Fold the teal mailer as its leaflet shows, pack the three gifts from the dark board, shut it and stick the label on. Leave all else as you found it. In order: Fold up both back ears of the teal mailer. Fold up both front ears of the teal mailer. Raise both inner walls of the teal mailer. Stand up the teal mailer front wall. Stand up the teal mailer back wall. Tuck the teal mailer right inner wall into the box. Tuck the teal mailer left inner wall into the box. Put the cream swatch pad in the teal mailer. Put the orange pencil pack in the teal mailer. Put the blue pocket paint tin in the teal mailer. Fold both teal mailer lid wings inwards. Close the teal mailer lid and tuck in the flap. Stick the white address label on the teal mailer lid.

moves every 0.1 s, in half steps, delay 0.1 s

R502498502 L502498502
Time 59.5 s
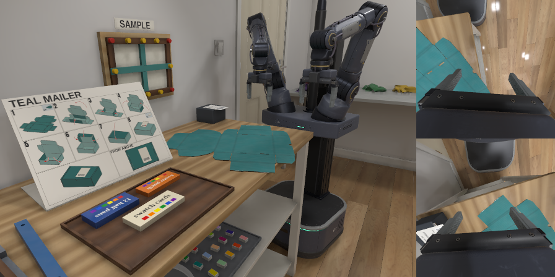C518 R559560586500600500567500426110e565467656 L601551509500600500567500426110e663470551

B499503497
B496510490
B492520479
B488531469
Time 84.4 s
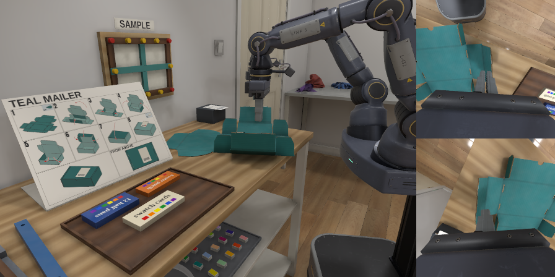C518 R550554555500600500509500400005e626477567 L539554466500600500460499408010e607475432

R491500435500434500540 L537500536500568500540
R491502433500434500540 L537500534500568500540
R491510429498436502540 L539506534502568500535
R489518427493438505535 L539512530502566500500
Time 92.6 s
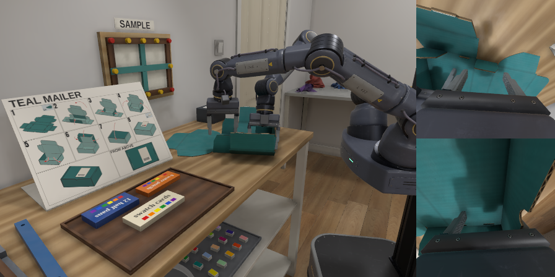C518 R548590495491594467598503481090e604495561 L510574490500599510400500504081e578504446

L513536493
L519510494
L521484496
L522474496
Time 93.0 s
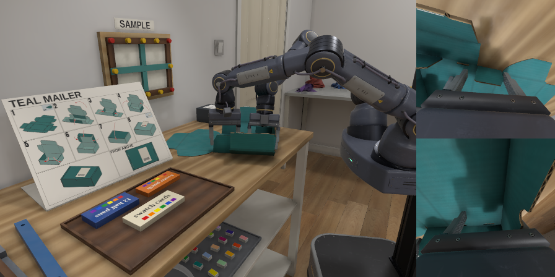C518 R548590495491594467598503481090e604495561 L512582489500599510400499504082e578504444

L530468497
L537466494
L545466493500502498500
L551472491500504498500
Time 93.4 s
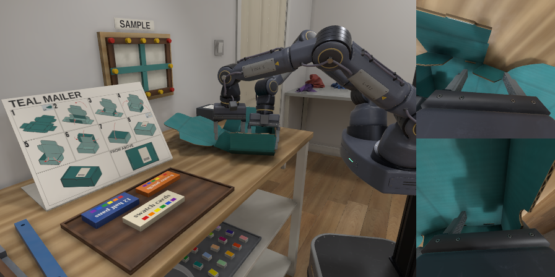C518 R548590495491594467598503481090e604495561 L517576488499599510400499504082e582497441

L556480488500508496500
L558488486498512496500
L556498486498514496500
L554504487498514498500
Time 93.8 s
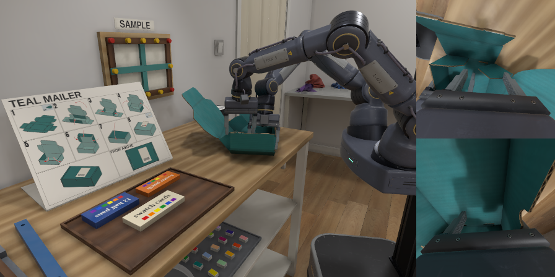C518 R548590495491594467598503481090e604495561 L527571485500599511400499509082e588490436

L550512487500512496500
L543516488500508496500
L533520491
L522520496
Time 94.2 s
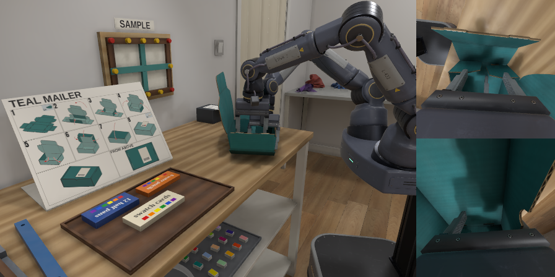C518 R548590495491594467598503481090e604495561 L536573483501599511401499517082e593485432

L518520498
hold
L514520497
hold
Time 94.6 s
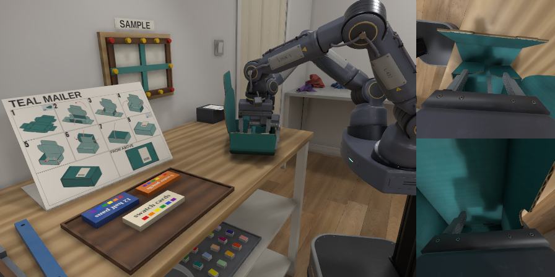C518 R548590495491594467598503482091e604495561 L538573483501599511401499517080e594485431

L512520497498502498484
hold
hold
hold
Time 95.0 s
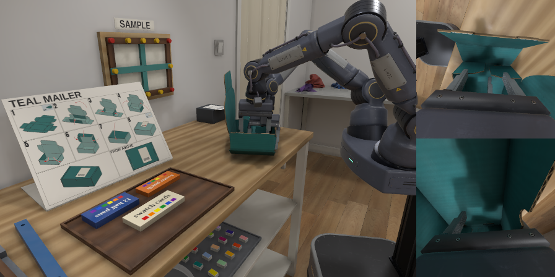C518 R548590495491594467598503482091e604495561 L538573483501599511402499518079e594485431

hold
hold
R504514500
R508492505
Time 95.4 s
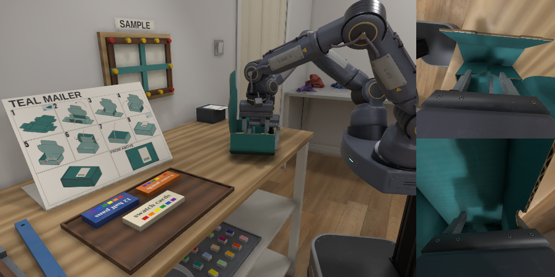C518 R548590495491594467598503482090e604496561 L539574482502599511402500518064e594485431

R513462509
R514420524
R512396537
R510400557504508496500
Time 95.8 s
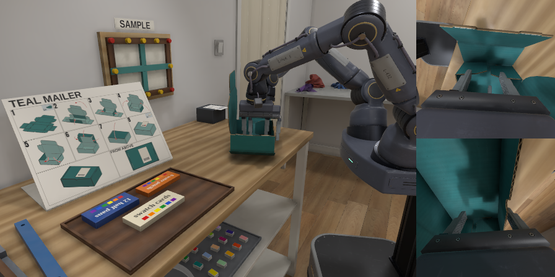C518 R550579499493594467598501482091e607492563 L539574482502599511402500518064e594485431

R509418573511518493500
R506442597519532490500
R504462617525544487500
R503474625530550485500
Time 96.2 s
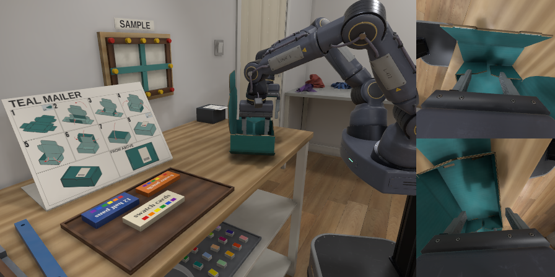C518 R552563517493597477594498465091e619483568 L539574482502599511402500518064e594485431

R506476621530550485500e518488504
R506480617523554488500
R507488609517556492500
R508496595511558495500
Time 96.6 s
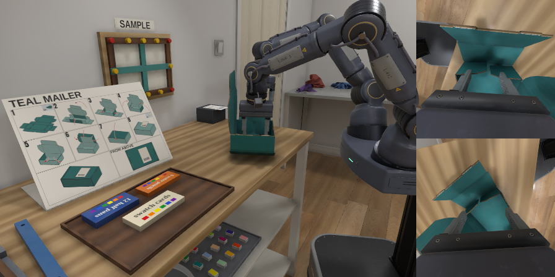C518 R552558542498600497573499432091e624479569 L539574482502599511402500518064e594485431

R507500587504560496500
R508502583500560498500
R508502583500562500500
R508502581500562500500
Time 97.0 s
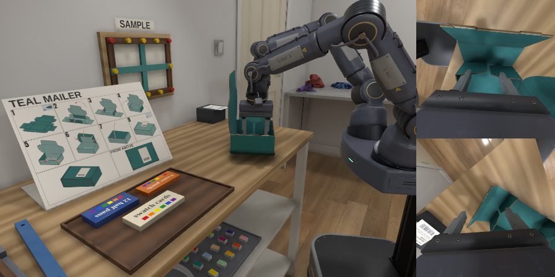C518 R554559561500600500537500407091e628478572 L539574482502599511402500518064e594485431

R508502579500560500500
R510504581502560500500
R509502573502556500500
R505500549500538500500
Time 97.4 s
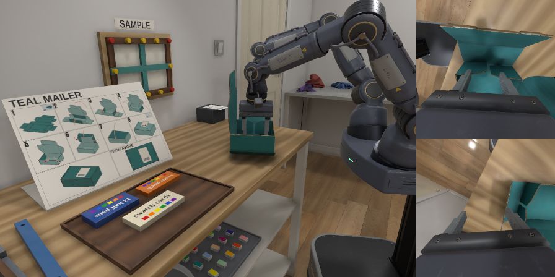C518 R556559578500600500493500400091e630478574 L539574482502599511402500518064e594485431

R502500516
hold
hold
hold
hold
